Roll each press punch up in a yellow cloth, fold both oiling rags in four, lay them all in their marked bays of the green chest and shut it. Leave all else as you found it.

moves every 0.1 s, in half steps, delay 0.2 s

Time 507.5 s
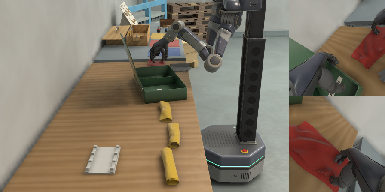C522 R520669831501600500401501488045t515517625i524577625m506576625r490540566l478539560e610658851 L520641757495600502593505464064t515493625i524414625m506414625r490460566l478461559e596640710

hold
R502506501
hold
Rm500501500
Ri499500500
hold
R503506502t500497500i500504501m500505501
R503506507t500496500i500505501m500506501
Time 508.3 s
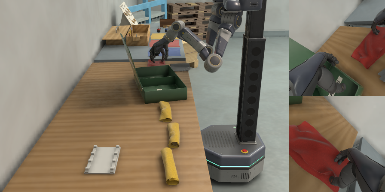C522 R520669831501600500401501488046t515516624i523577625m506577625r490540566l478539560e610658851 L521641757495600502593505464064t515493625i524414625m506414625r490460566l478461559e596640710

R502506511m500506501
R502506516t500496500i500504500m500505500
R501506517t500496500m500504500
R502506516
R502506516
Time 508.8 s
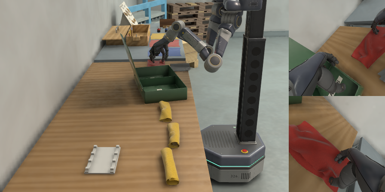C522 R520669833500600500401500488054t515513624i524581626m506582625r490540566l478539560e610658852 L521641757495600502593505464064t515493625i524414625m506414625r490460566l478461559e596640710

R502506516
R502506516m500501501
Rm500500501
R503506507t499503500i500499500m500499500
